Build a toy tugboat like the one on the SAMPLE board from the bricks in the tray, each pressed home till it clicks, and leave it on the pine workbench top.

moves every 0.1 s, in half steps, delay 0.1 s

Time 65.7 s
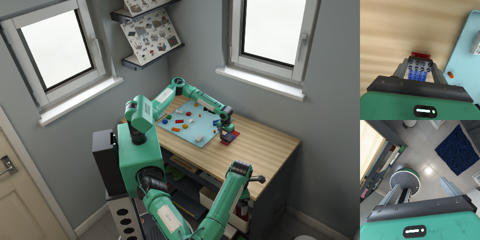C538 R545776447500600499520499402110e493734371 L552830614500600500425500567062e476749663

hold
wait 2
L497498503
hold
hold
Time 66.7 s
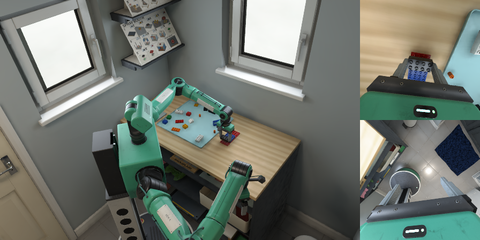C538 R545776446500600499520499402110e493734371 L551832614500600500425500567062e476750663

L496514501
L497514501
L499514502
L499510502
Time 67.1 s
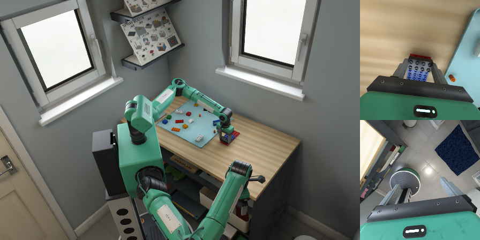C538 R545776447500600499520499402110e493734371 L551835614500600500426500567062e476751663

L499504502
L498504499
L498504499
L498508499
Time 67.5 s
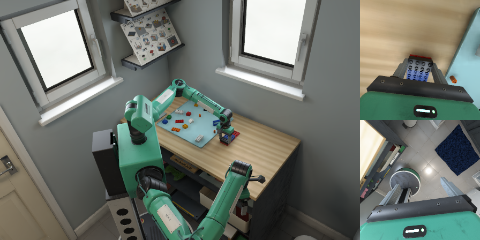C538 R545776447500600499520499402110e493734371 L551836614500600500426500567062e476752663

L497512501
L497518501
L497524501
L497524501
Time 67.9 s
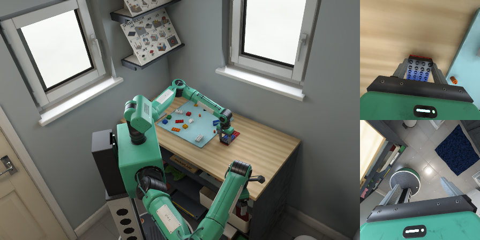C538 R545776446500600500520500402110e493734371 L551837614501600500425500567062e476752663

hold
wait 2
L497508501
L497498501500500500510
L497496501
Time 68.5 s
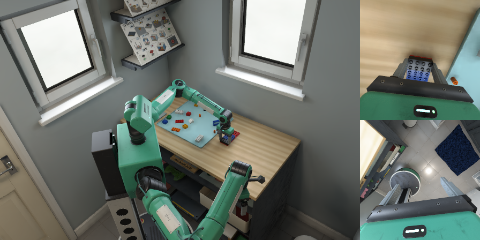C538 R545776446500600499520499402110e493734371 L551837614501600500426500567066e476753663

hold
hold
L496492499
L498478499500498500500
